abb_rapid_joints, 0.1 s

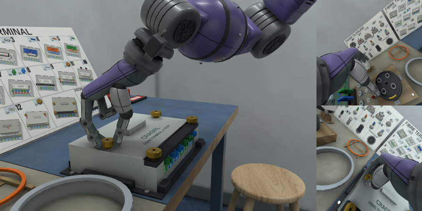R joints 51 19 -71 104 9 -80 63, 422 37 71, 0 1 -100, 98 19 0, 12, tips 9 33 123, 25 59 125, 6 62 125, -10 43 56. L joints 64 91 -57 125 62 -55 43, 411 353 255, 0 0 -100, -100 0 0, 96, tips 15 12 123, 21 -106 124, 4 -106 125, -13 -107 122. Torso joints 511. Base. Camera 156 400 245, 41 -88 -25, -91 -42 -1
T_ROB_R: MoveAbsJ [51.2,19.2,-71.0,104.4,9.1,-79.8,62.5], vmax, fine, tool0;
T_ROB_R: g_MoveTo 12.4;
T_ROB_R: Set_thumb [9.2,33.1,123.0];
T_ROB_R: Set_index [25.0,59.1,124.7];
T_ROB_R: Set_middle [6.3,61.8,124.9];
T_ROB_R: Set_ring [-10.2,42.9,55.7];
T_ROB_L: MoveAbsJ [64.0,90.7,-57.3,124.7,61.6,-54.5,43.4], vmax, fine, tool0;
T_ROB_L: g_MoveTo 96.0;
T_ROB_L: Set_thumb [15.0,12.0,123.1];
T_ROB_L: Set_index [21.1,-105.7,124.2];
T_ROB_L: Set_middle [3.9,-106.2,125.3];
T_ROB_L: Set_ring [-12.6,-106.9,121.5];
Set_torso [511.0];
Set_base [0.0,0.0,0.0];

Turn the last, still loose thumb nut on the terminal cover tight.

T_ROB_R: MoveAbsJ [48.1,11.7,-68.0,100.4,0.1,-93.8,75.9], vmax, fine, tool0;
T_ROB_R: g_MoveTo 0.6;
T_ROB_R: Set_thumb [19.9,65.1,109.0];
T_ROB_R: Set_index [21.1,44.4,118.8];
T_ROB_R: Set_middle [5.4,47.0,118.2];
T_ROB_R: Set_ring [-10.2,42.3,56.2];
T_ROB_L: MoveAbsJ [64.0,90.6,-57.3,124.7,61.5,-54.6,43.4], vmax, fine, tool0;
Set_base [0.0,-0.2,0.0];
